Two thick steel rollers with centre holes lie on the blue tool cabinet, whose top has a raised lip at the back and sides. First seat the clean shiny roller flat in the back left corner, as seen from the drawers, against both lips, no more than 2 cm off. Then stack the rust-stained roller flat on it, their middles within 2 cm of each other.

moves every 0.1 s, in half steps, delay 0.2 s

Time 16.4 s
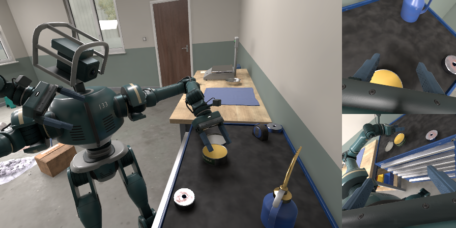C525 R424558385581555521496541409110e340574329 L535607387532568435410500456076e525581495

L406512432500514500500e525530405
L408512432500512500500e521532396
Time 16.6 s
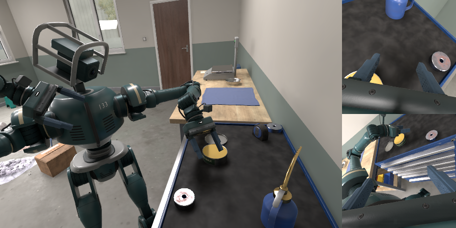C525 R424558385581555521496541409110e340574329 L526608380529568433408500461076e529584486

L413512434501512502500e512532396
L427510447
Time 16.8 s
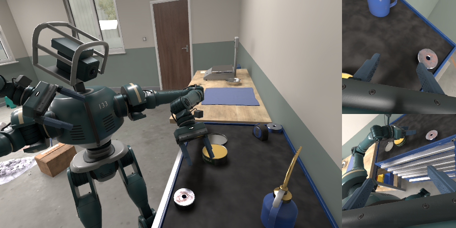C525 R424558385581555521496541409110e340574329 L516610372526568431406501465076e531588475

L449506463500504500500
L469504480
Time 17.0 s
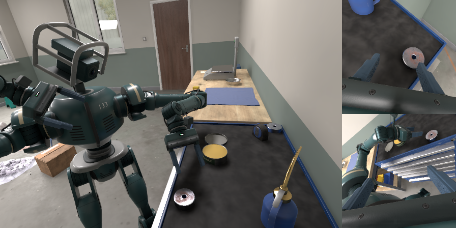C525 R424558385581555521496541409110e340574329 L507611366523568431405500469076e532591465

L489500491
hold
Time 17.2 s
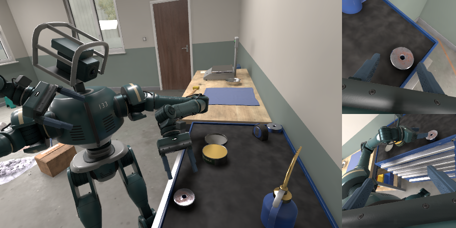C525 R424558385581555521496541409110e340574329 L502611362522568430405501470076e531592460

hold
hold
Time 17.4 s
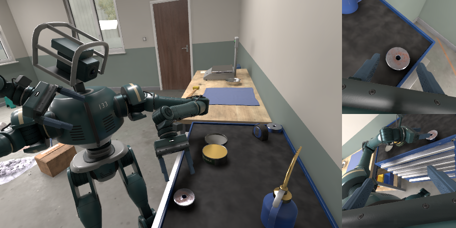C525 R424558385581555521496541409110e340574329 L502611362522568430405500470076e531592460

hold
L500502500
L502504501
hold
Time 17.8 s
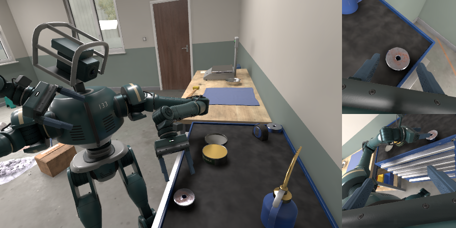C525 R424558385581555521496541409110e340574329 L502611362522568430405500470076e531592460

hold
hold
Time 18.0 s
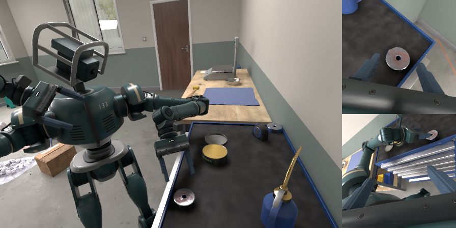C525 R424558385581555521496541409110e340574329 L502612362522568430405500470076e531592460

L501514489500500500514
L503530476
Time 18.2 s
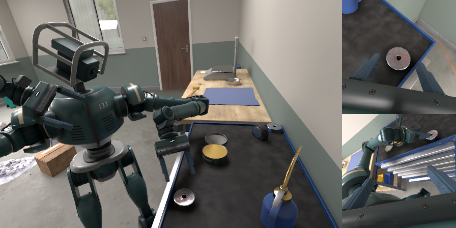C525 R424558385581555521496541409110e340574329 L502612362522568430405500470076e531592460

L506546465502500501500
L507552460
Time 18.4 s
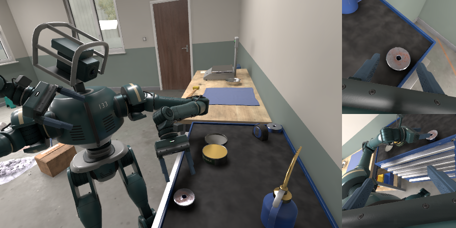C525 R424558385581555521496541409110e340574329 L502614360522568430405500470081e531594459

L505546469
L503536482
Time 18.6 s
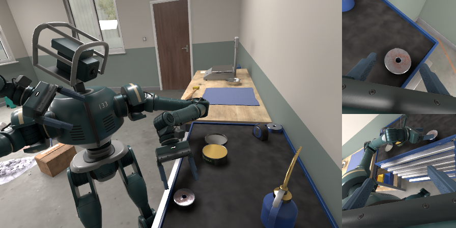C525 R424558385581555521496541409110e340574329 L503619356522569431405500470090e530596456

L502520493
hold
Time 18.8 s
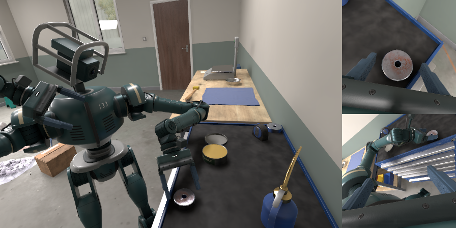C525 R424558385581555521496541409110e340574329 L503623353522569431404500470090e530598455

hold
hold
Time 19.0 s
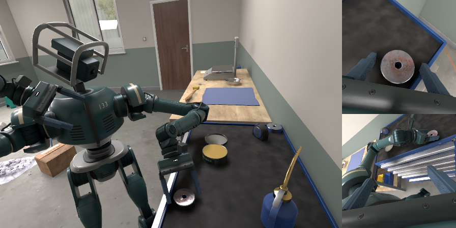C525 R424558385581555521496541409110e340574329 L504625353522569431405500470090e530599455

L500500500500502500460
L500500500500502500460
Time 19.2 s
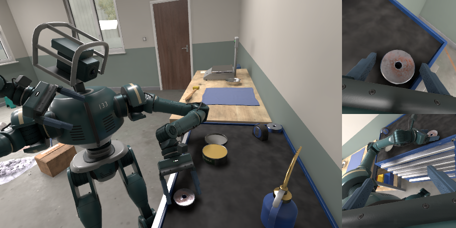C525 R424558385581555521496541409110e340574329 L504625353522569431405500470090e530599455

L500500500500500500460
L500500500500500500460
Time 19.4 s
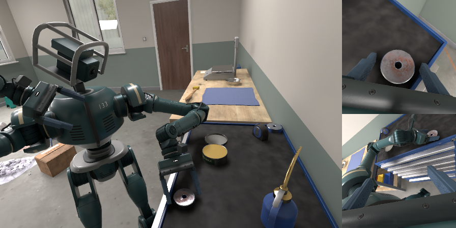C525 R424558385581555521496541409110e340574329 L504625353521569431404500471080e530599455

L500500500500500500460
L500500500500500500490
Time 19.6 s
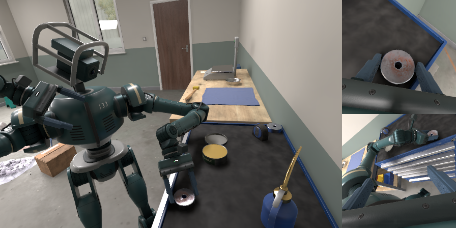C525 R424558385581555521496541409110e340574329 L504625353521569431404500471067e530599455

L501490502500500500490
L501472502500500500490
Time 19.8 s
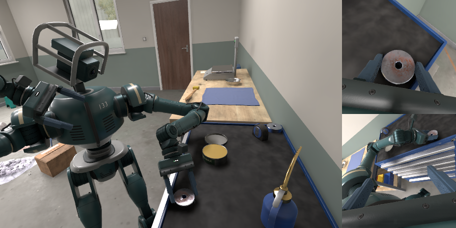C525 R424558385581555521496541409110e340574329 L504625353521569431404500471066e530599455

L514446510498498501500
L531428526498496501500e511458530
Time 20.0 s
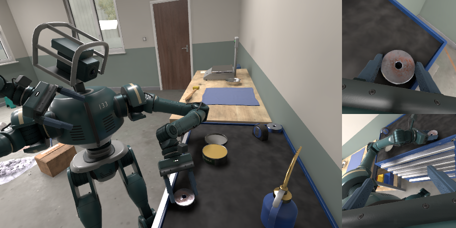C525 R424558385581555521496541409110e340574329 L504625353521570431404500471066e530598455

L552428547498490499500
L569438561498486499500
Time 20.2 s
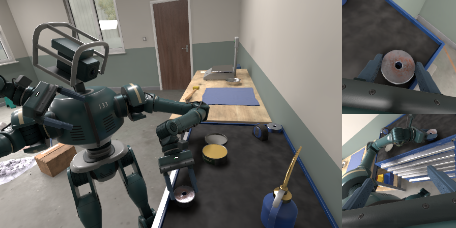C525 R424558385581555521496541409110e340574329 L505619354521569431405500470066e531594457

L577456569499482498500
L582468571499480498500
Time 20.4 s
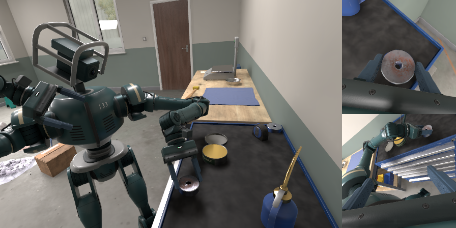C525 R424558385581555521496541409110e340574329 L511612360524569432406500466066e532590465

L583476573500480500500
L585480574498482501500
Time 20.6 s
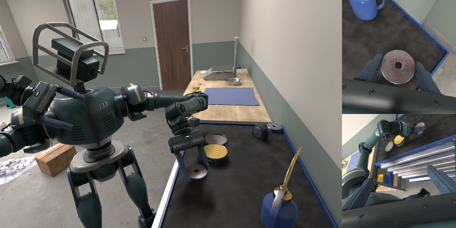C525 R424558385581555521496541409110e340574329 L520608367529569434408500460066e531588473

L585482574498482499500
L583484575499482498500
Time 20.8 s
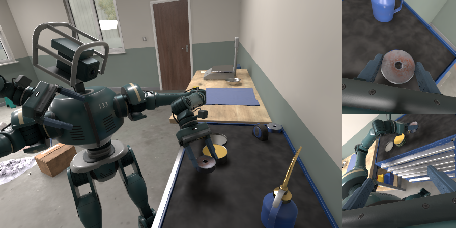C525 R424558385581555521496541409110e340574329 L529606375533569436411500454066e529585483

L584482577499480498500
L583482575499480498500
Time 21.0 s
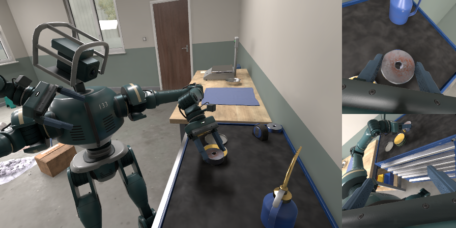C525 R424558385581555521496541409110e340574329 L537605383537569438414500448066e527582492

L583482575499480498500
L583482575500482500500
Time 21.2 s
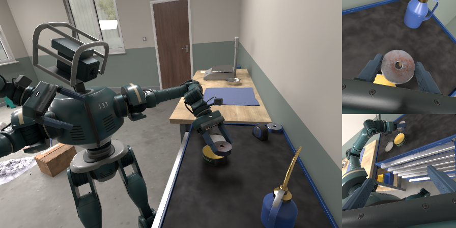C525 R424558385581555521496541409110e340574329 L546603391542569441418500442066e523578499

L581484576500482500500
L583484575499480498500e474486537
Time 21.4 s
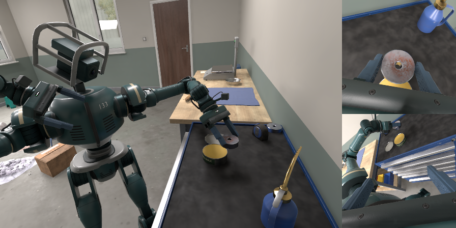C525 R424558385581555521496541409110e340574329 L555602399546569444423500437066e520576505

L581484574499480498500e478492530
L584482577499480498500e480494525
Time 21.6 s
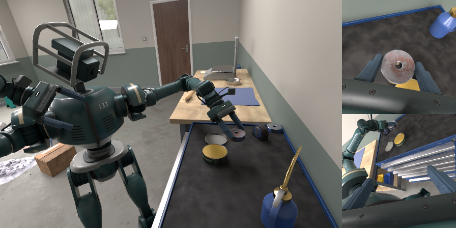C525 R424558385581555521496541409110e340574329 L564601407549569447427500432066e517574508

L582482578500482500500
L582480578499482498500
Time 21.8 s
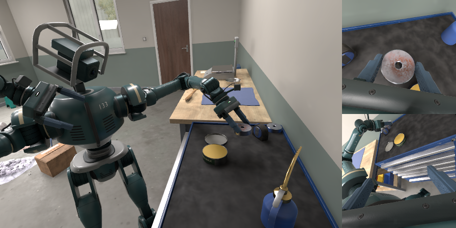C525 R424558385581555521496541409110e340574329 L573599415553569451432500427066e515573511

L581482576499482498500
L581484576498480499500
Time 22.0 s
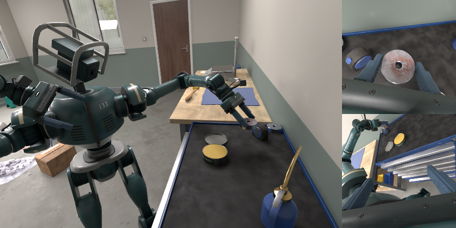C525 R424558385581555521496541409110e340574329 L581598423556569454437500423066e514573513

L584488577498480499500
L581494576500482500500
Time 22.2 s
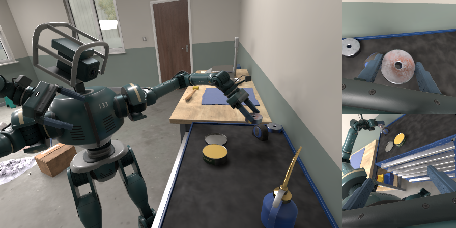C525 R424558385581555521496541409110e340574329 L590597431559569458442500418066e513572513

L578510572500482500500
L573532568499480498500
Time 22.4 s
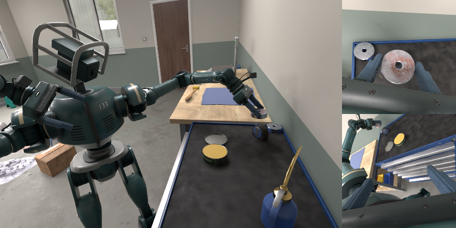C525 R424558385581555521496541409110e340574329 L599596439562569462448499415066e514572513

L559554555499482498500
L539570538502486499500
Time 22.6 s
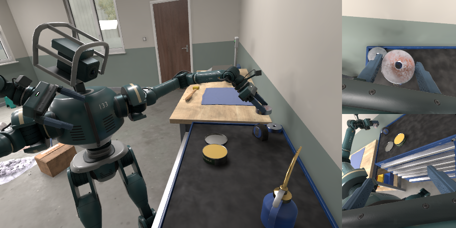C525 R424558385581555521496541409110e340574329 L607598447564569466454499411066e514573512

L518570519500490500500
L506554506
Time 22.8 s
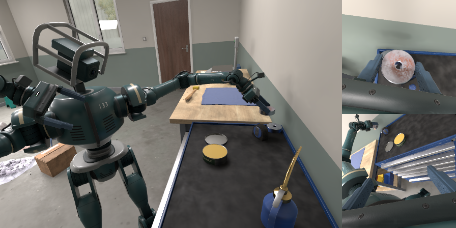C525 R424558385581555521496541409110e340574329 L613605452566569470459499409066e515573511

L499530502e501510502
L496512499e499508502
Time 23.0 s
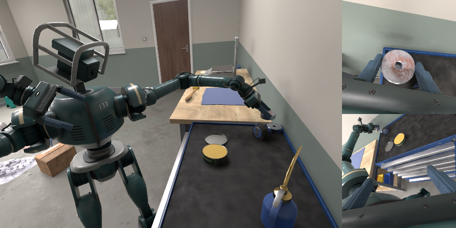C525 R424558385581555521496541409110e340574329 L615612454567569472462499407066e515573511

hold
hold
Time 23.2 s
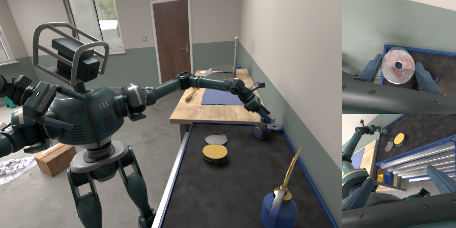C525 R424558385581555521496541409110e340574329 L615615454567569472462499407066e515574511

hold
hold
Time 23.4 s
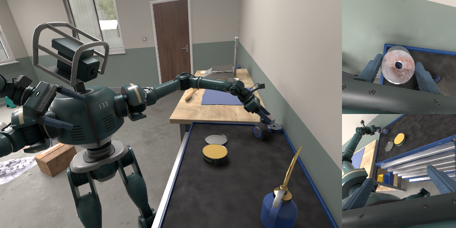C525 R424558385581555521496541409110e340574329 L615615454567569472462499407066e515574511

hold
L498494499
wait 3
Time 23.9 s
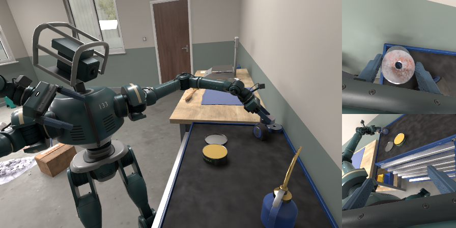C525 R424558385581555521496541409110e340574329 L615615454567569472462499407066e515574511

L515500493
L529504487
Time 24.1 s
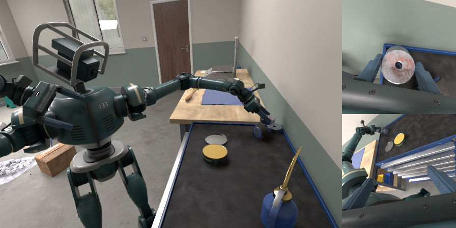C525 R424558385581555521496541409110e340574329 L615615454567569472462499407066e515574511

L535514483
L529522485
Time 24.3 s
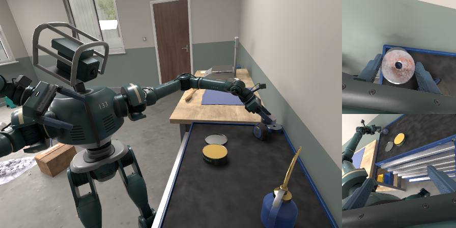C525 R424558385581555521496541409110e340574329 L618616452567569472462499408066e518575508

L517518493
L506510498
